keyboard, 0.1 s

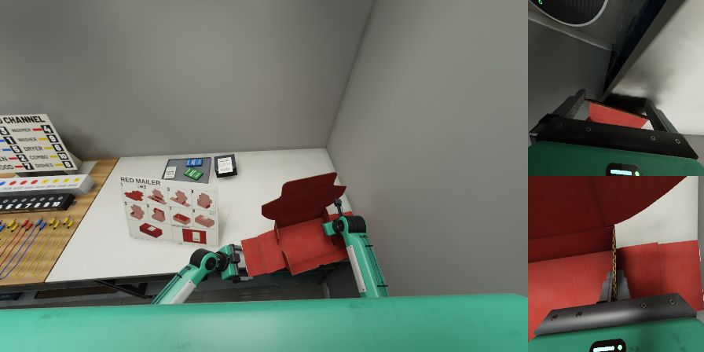R 285 801 386, -11 90 42, 96 -2 29, 5. L -74 833 237, 62 77 18, -29 0 96, 109. Base. Head -2 49. Camera 852, 0 76 65, 100 0 0

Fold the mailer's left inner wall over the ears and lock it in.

R> f2 w1 k1 x5 L> d9 r1 w2 x1 B 0 0 -0.1
